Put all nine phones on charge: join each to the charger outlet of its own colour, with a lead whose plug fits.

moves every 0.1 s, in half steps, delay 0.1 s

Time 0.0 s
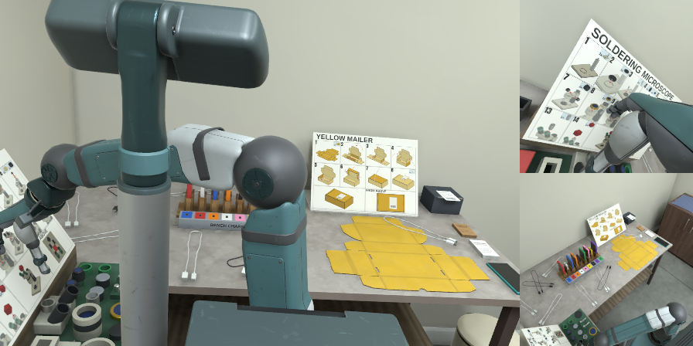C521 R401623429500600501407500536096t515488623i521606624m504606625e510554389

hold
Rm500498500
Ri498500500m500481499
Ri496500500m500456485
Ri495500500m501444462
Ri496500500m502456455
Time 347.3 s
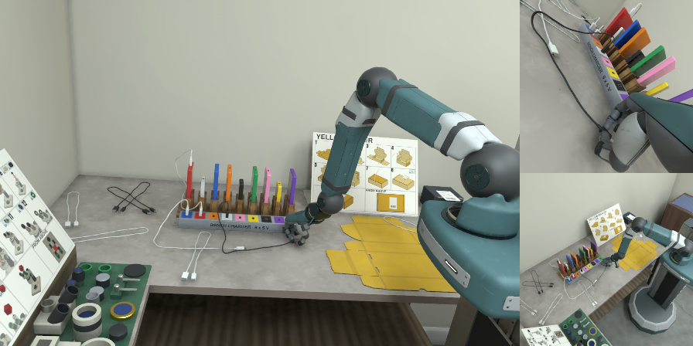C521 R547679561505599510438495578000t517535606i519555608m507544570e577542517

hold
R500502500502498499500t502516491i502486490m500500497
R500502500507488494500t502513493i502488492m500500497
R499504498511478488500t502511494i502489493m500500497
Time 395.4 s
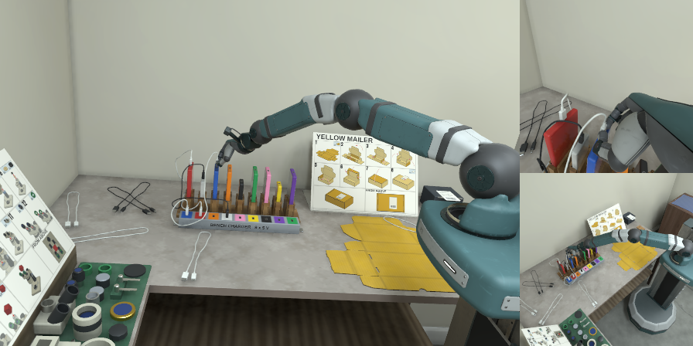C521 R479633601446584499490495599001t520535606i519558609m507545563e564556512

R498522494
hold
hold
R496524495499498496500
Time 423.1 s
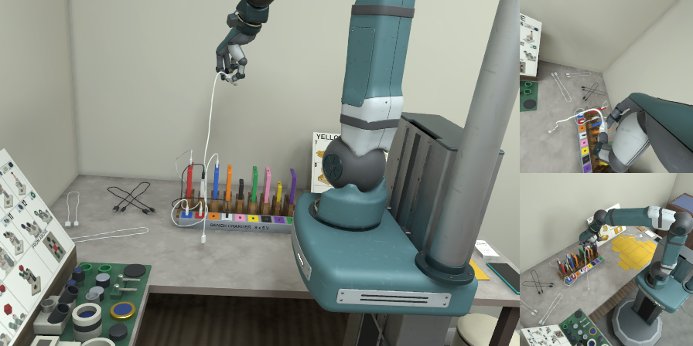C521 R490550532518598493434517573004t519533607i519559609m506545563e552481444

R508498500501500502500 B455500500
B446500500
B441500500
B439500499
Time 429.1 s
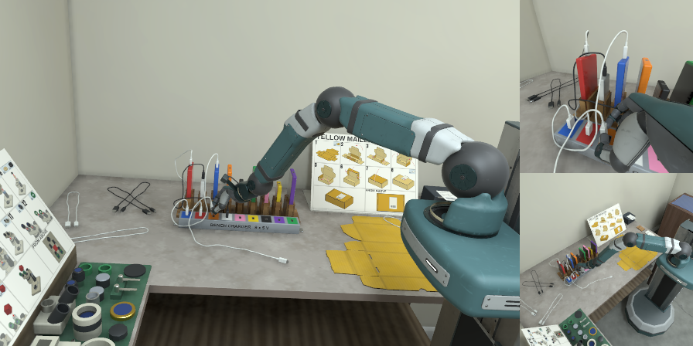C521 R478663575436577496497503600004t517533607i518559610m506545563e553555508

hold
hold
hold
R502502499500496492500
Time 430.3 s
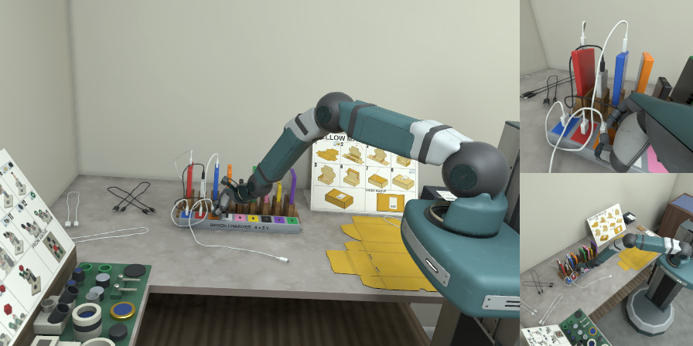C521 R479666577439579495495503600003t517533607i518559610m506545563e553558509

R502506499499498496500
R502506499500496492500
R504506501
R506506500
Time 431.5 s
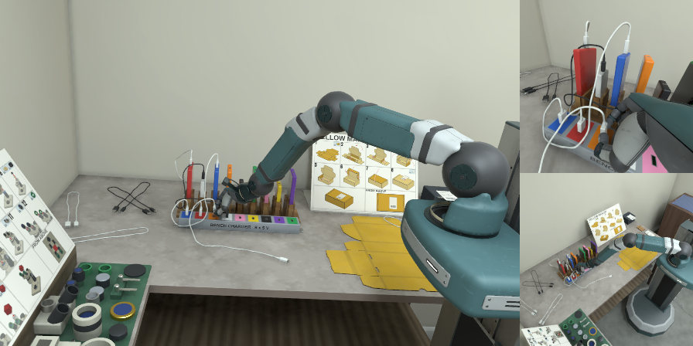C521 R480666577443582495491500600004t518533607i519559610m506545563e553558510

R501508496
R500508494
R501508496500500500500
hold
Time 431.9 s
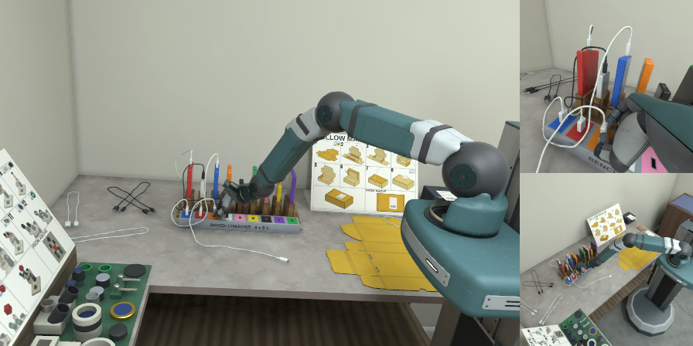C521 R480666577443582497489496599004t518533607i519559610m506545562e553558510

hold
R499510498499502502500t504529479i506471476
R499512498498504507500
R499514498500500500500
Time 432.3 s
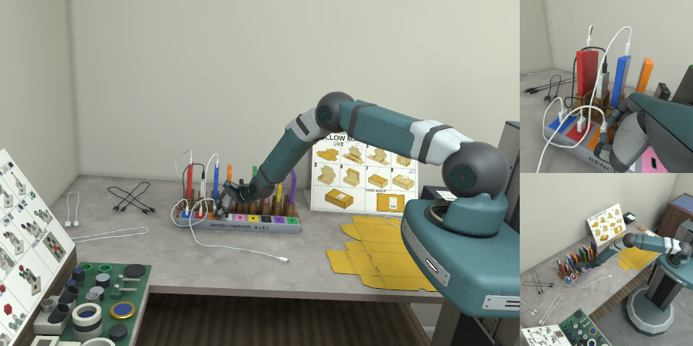C521 R480666577442581498490495599004t518533607i519559610m506545562e553558510

R498514499500496494500
R499516498499502502500
R501516498498508513500
R501516498497504505500
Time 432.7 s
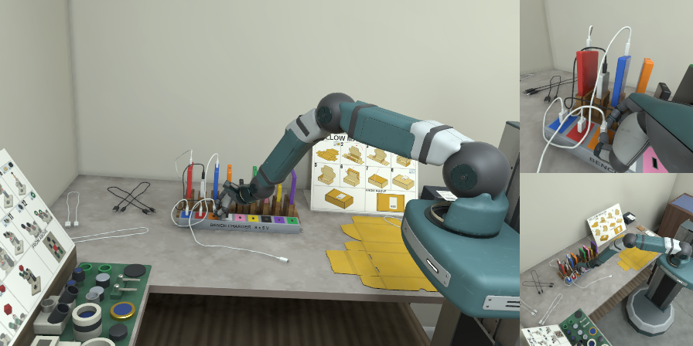C521 R480666577441581498490495599004t518533607i519559610m506545562e553559510

R499514498500496492500
R499516498
R501520498498500501500
R501522496
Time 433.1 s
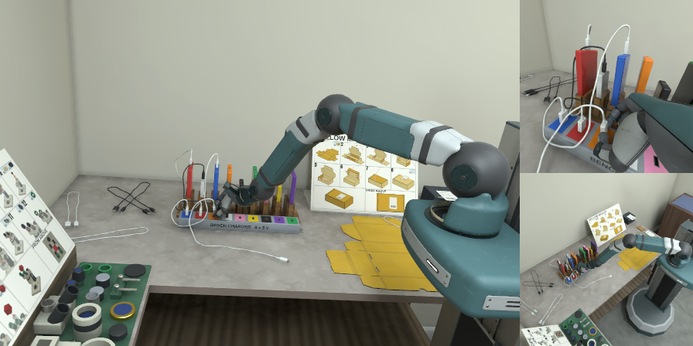C521 R480667577441581498490495599004t519533607i519559610m506545562e553560510

R501524496
R501520498
R501522498
hold
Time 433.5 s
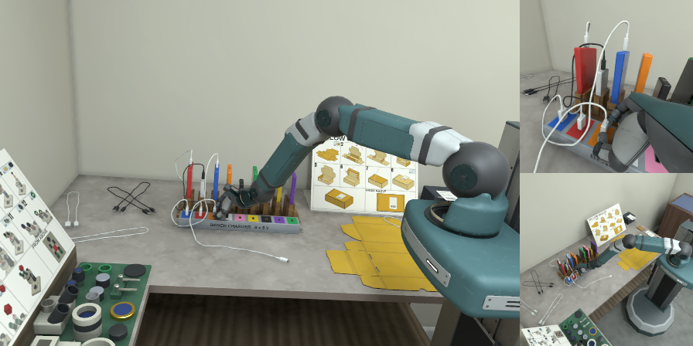C521 R480669577440580499491495599004t519533607i519559609m507545561e553561510

hold
hold
R499512498500500500500
R501504498i506472477
R501502498t501523486i504478484m500500502
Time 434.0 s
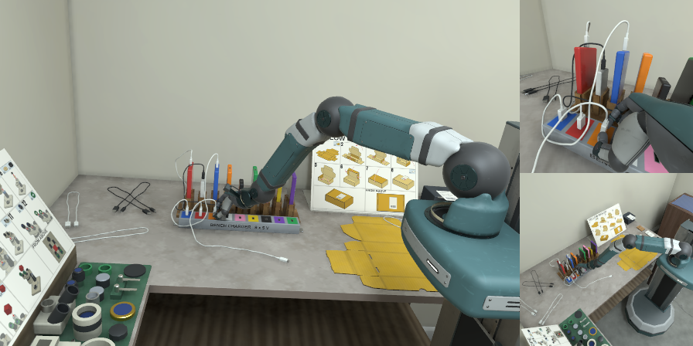C521 R480669577440580499491495599004t519533607i519559609m507545561e553561510

Rt499509494i501493493m500499507
Rt498498500i499504498m499498511
Rt498496499i499506498m499499509
Rt498495499i499507499m499500506
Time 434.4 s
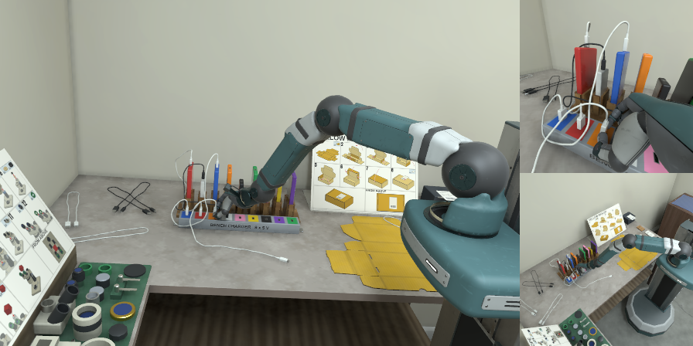C521 R480668577441580499491495599003t519533607i518559608m507544566e553560510

Rm500501505
Rt500499500i500501500m500501506
R498500499500500500500m500501506
R496490499499498496500t500501500m500501504
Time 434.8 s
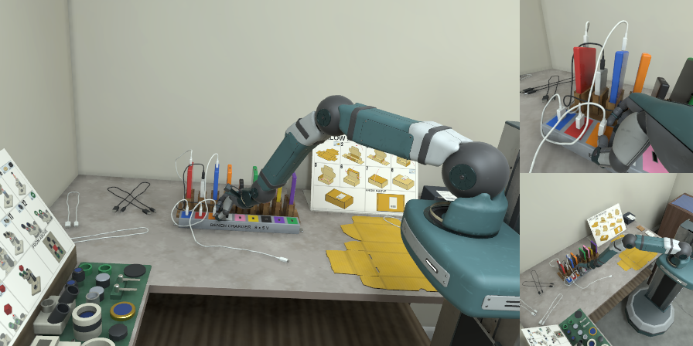C521 R481669577441580499491495599011t517528606i517566607m506543574e553560510

R493480498498496494500
R491478497499496496500
R491482498
R496490499m500500499
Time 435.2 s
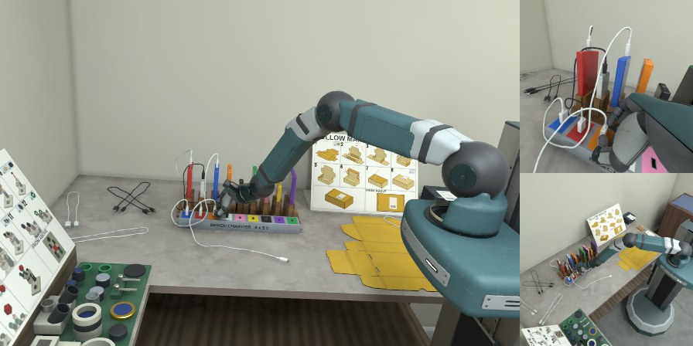C521 R480665577443582497489496599010t517529606i518565607m506544578e553557509

R498496499m500500498
hold
Rm500500498
Rm500499498
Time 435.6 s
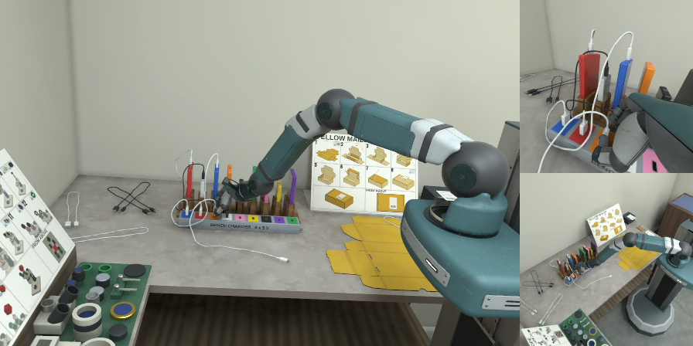C521 R479664577443582497489496599010t517529606i518565607m506544576e553556509

hold
R500498500
R500492500
R502486499
R502490499
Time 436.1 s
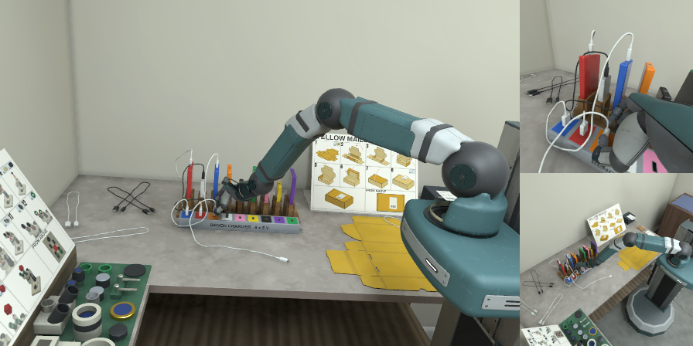C521 R479663577443582497489496599009t517529606i518565607m506543574e553555509

hold
hold
Rt500505500i500495500
hold
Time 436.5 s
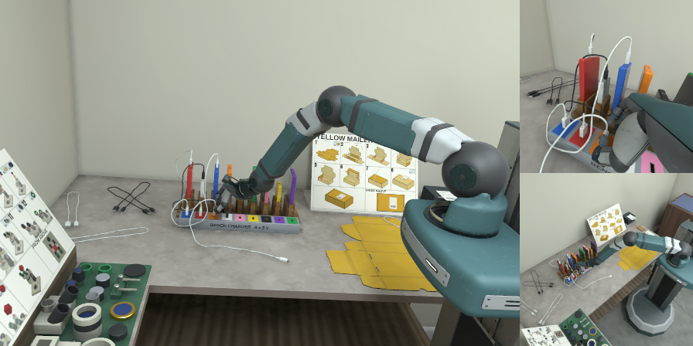C521 R479662577443582497489496599009t517529606i518565607m506543574e553554509

hold
Ri500495500
Ri500495500
Rt500497500
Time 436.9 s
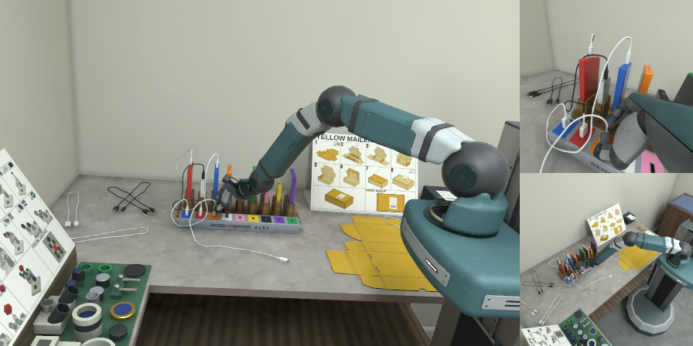C521 R479662577443582497489496599002t517534606i518560608m506543574e553554509

Rt500496500i500495500
Ri500495500
hold
Rt501507498i501495497m500501499
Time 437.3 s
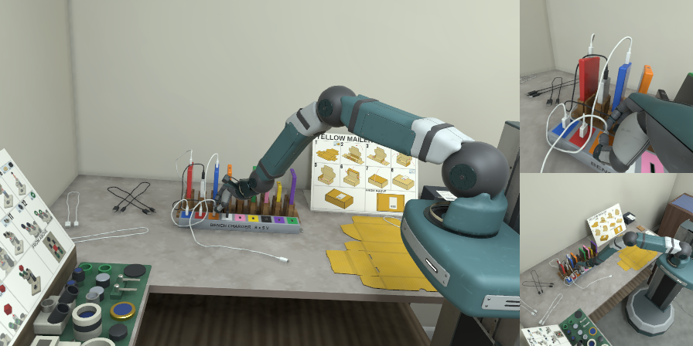C521 R479662577443582497489496599002t517531606i519554608m506543574e553554509

Rt502518492i503487490m500500497
Rt504527485i505480483m500500497
Rt504527482i506478481m500500497
Rm500500497
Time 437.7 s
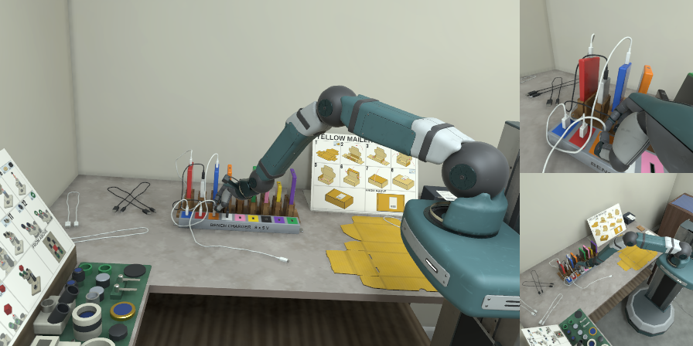C521 R479662577443582497489496599000t518535606i519552607m507543572e553554509

R498504499t503523485i505480484m500500497
R497510497t503525483i505478482m500500497
R499514496t504527480i506476479m500500497
R501520496499502504500t504528479i506475478m500500497
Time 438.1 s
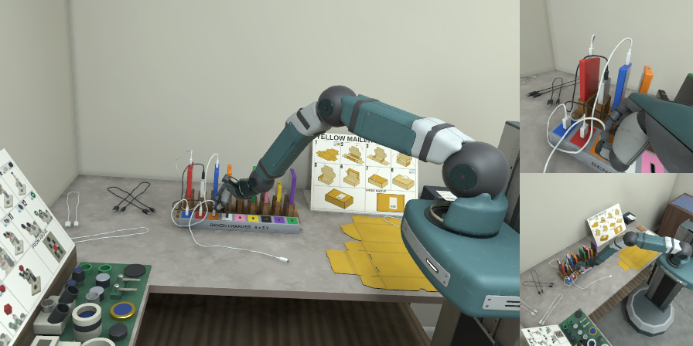C521 R479662577443582497489496599000t518536607i519552608m507543568e553554509

R498518499501502502500t504526480i506477479m500500497
R498512499502494491500m500500497
R496512499502490487500
R496506499502494491500t504522484i505482484m500501498
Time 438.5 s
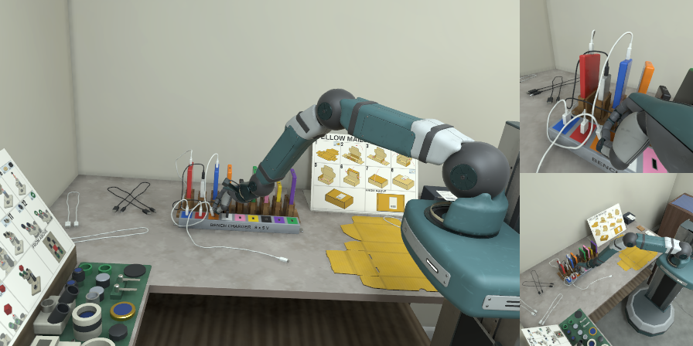C521 R479665576444583497487495599000t518540606i520549607m507544565e553556509

R498502499t503521486i504483486m500501499
Rt503518488i504485488m500501500
Rt503520486i504484486m500500501
R500500500t503519487i504484487m500500502
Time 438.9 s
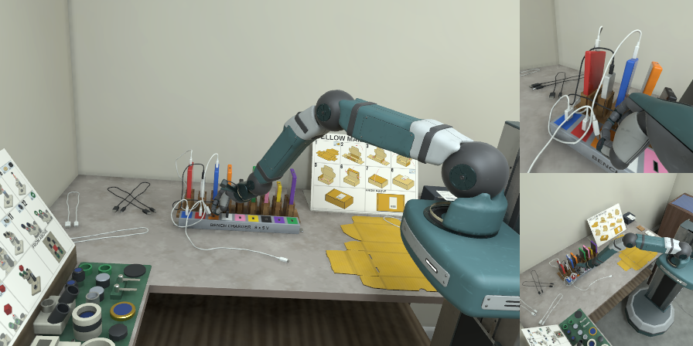C521 R479665576447585496484495599000t518540606i520549607m507545563e553557509

Rt503522484i504482484
Rm500500501
hold
Rt503519486i504484486m500501498
Rt502516489i503487489m500500497
Rt502513491i503490491m500500497
Rt501510492i502492493m500501497
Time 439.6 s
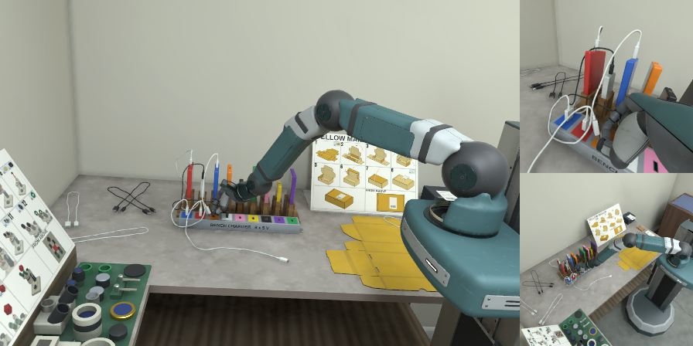C521 R479666576447585496484495599000t518540606i520550607m507545563e553557509

Rt501508494i502494495m500501497
R504494501500496494500t500503497i501498498
R509486502500490485500t500498500i501502501m500501498
R509484502502486479500t500496500i500504501m500501500
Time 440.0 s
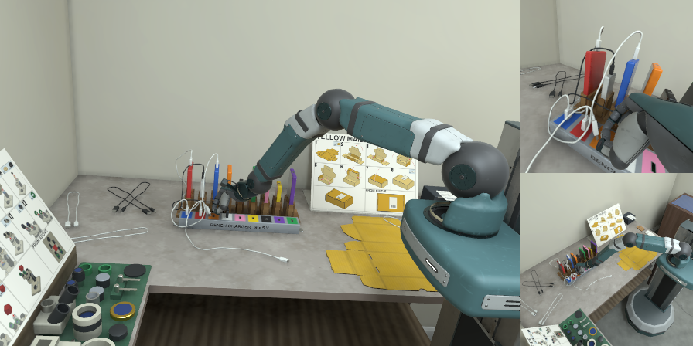C521 R480665576450586495482496598000t518540605i520550606m507546560e553556509

R505492503504482478500t500489502i499513502m500499505
R499496502504480478500t499482501i497521501m499497513
R497496503504480478500t499483501i497521501m500498509
R499496502505480480500i498513500m500499509
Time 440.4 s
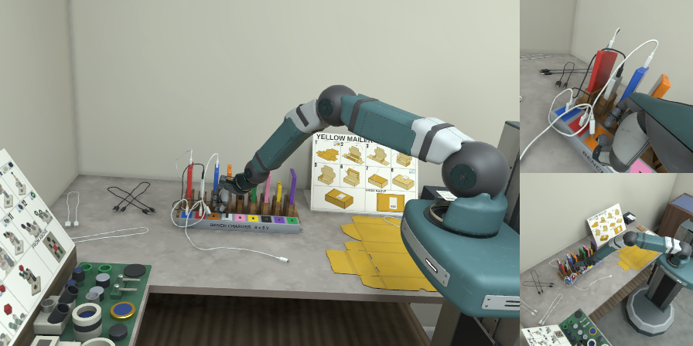C521 R481663577466594491468497595013t517527607i518566608m506544567e553554509

R497496505505480480500m500500505
R495496506502484485500t500499500i499504499
hold
R493498504499498498500t500501500
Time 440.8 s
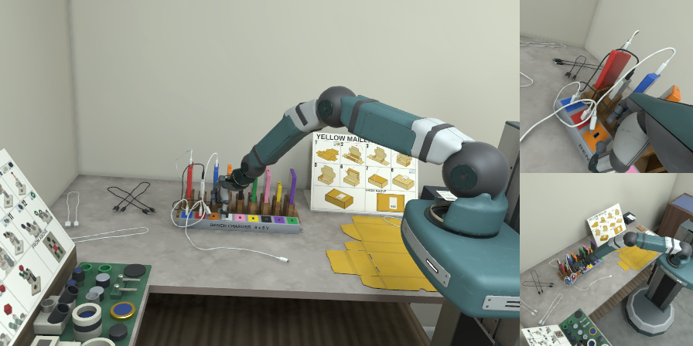C521 R482663577479597490456500590022t517520607i517571608m506543574e553555509

hold
hold
R488500501505496503500t500501500i500502500
R481504499511490503500t500501500
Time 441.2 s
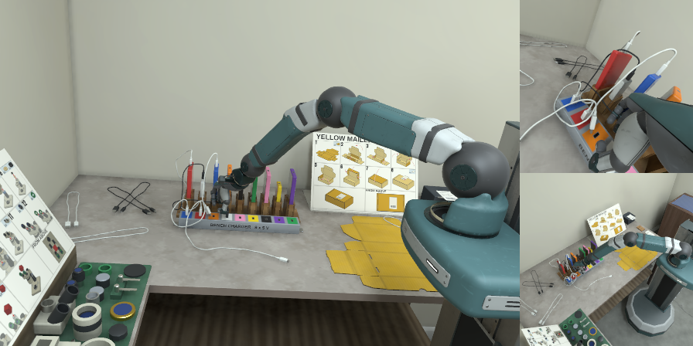C521 R482663577479597491455499589021t517521607i517571607m506543574e553555509

R477508499508490500500i499502500
R476510497503492497500i500501500
R478508496i500499500
R480506497498498499500
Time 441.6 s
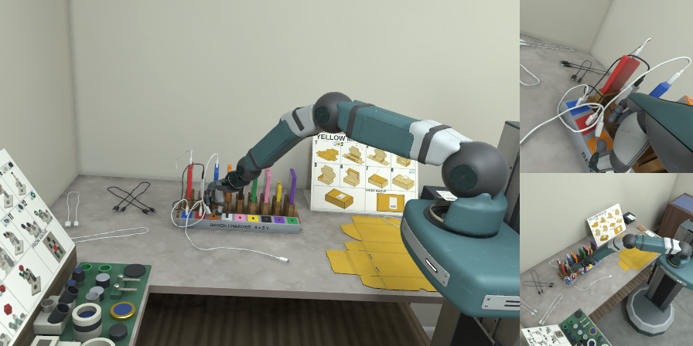C521 R477665577480598495449494586021t517522607i517573607m506543574e552558508

R485504500
R489500499
R494500500
hold
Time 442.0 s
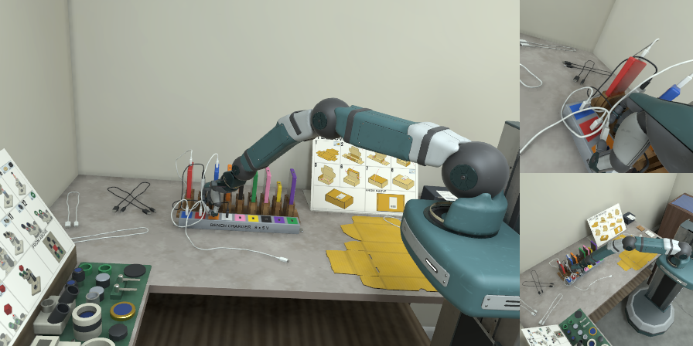C521 R474665577481598494449495586021t517521607i517572607m506543574e551561507

R500500500
Rt501505500i501495501
hold
hold
Ri500495500
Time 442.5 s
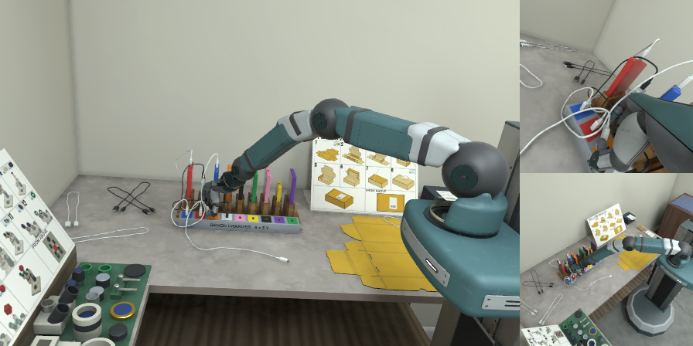C521 R474665577481598494449495586016t517525607i517568608m506543574e551562507

Rt500502500i500494500
hold
Rt500503500i501494500
Rt500504500i501494500
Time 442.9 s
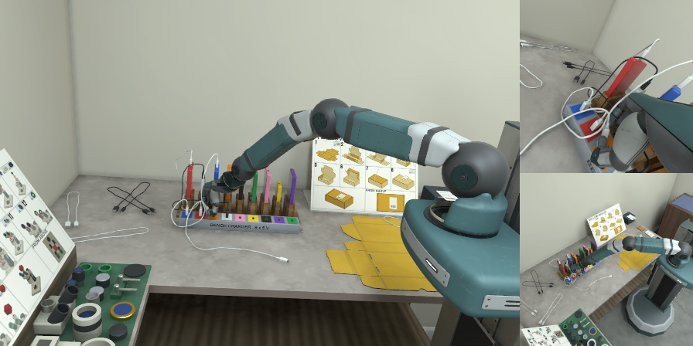C521 R474665577481598494449495586010t517527607i518563608m506543574e551562507

Ri501494500
Rt500501499i500497499
Rt501503498i501495497m500500499
Rt501508496i501492495m500500497
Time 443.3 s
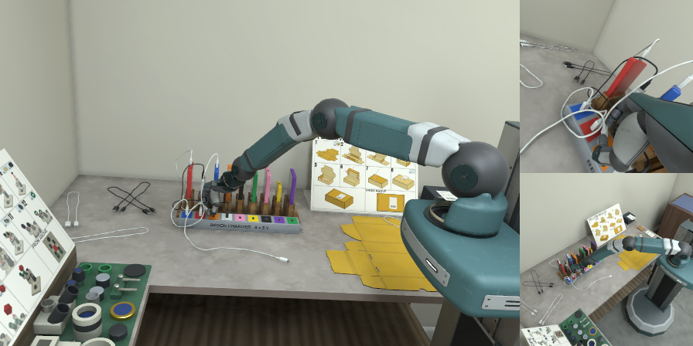C521 R474665577481598494449495586006t517530607i518558609m506543574e551562507

Rt501511495i502489494
Rt501511495m500500497
Rm500500497
Rm500500497
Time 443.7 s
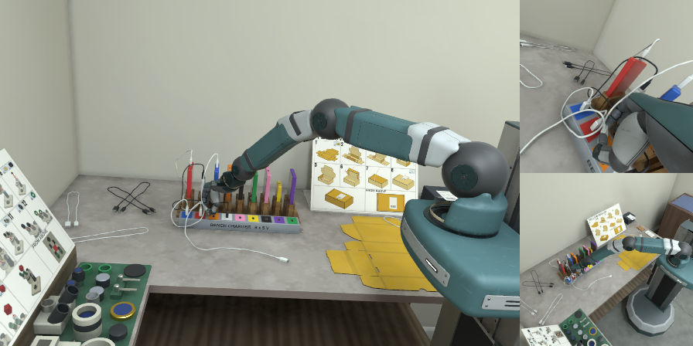C521 R474665577481598494449495586004t518531607i518558608m506543571e551562507

Rt500511494i502488494m500500497
hold
Rm500500497
hold
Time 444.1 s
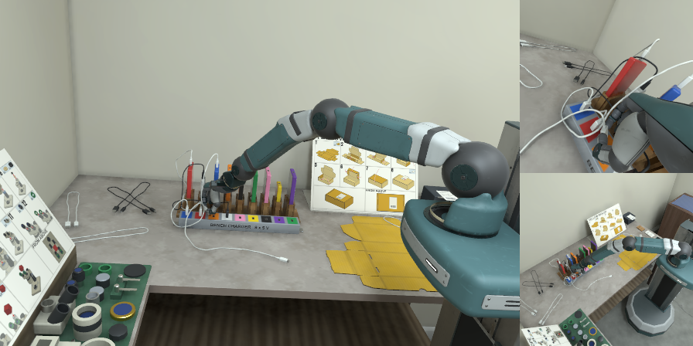C521 R474665577481598494449495586004t518531608i518558609m506544568e551562507

hold
R500498500m500501497
R505492494497506503500t501518489i504482488m500501498
R510486491494512508500t503526482i506475480
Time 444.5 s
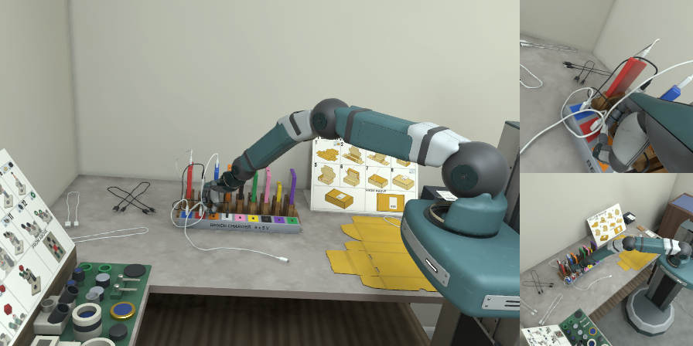C521 R474665577480598494449495586004t518532608i518558609m506544564e551562507

R512486492493516512500t503528481i506474479
R510490497492520515500
R508496500490520515500i506473479
R508496500492520515500t503528480m500501499
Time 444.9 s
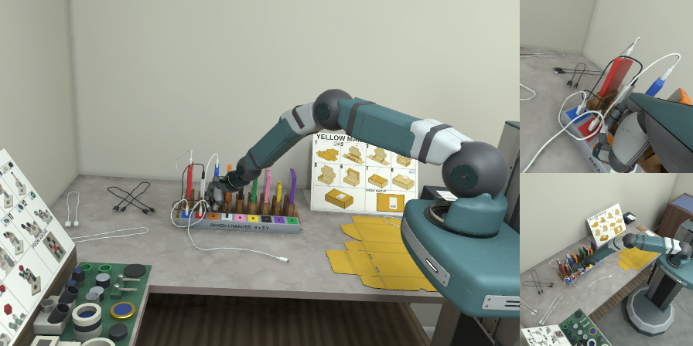C521 R476662575470595492462496592004t519532608i519558609m506544564e551556507

R508498500492520517500
R508500500491520517500
R507500502490520515500
R507500502492518517500
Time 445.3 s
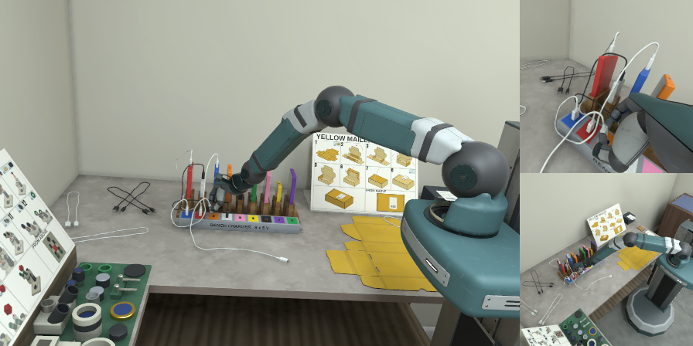C521 R477662575457590491477499597004t519532608i519558609m506545563e552554508

R509500502492522521500
R509502502490522522500
R504502501494514514500
hold
